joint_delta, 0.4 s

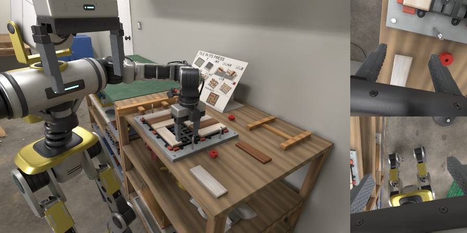R joints 152 16 -121 75 -33 100 -132, 394 -86 1258, 0 0 -100, 0 -100 0, 110. L joints 77 58 -68 115 88 -103 -147, 395 243 966, -1 0 -100, 39 92 0, 64. Torso joints 392. Base. Camera 718 -288 1364, -51 72 -46, 81 58 2

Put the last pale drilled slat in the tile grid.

R500499500498501502500500 L545299452209436516406500 B500500500
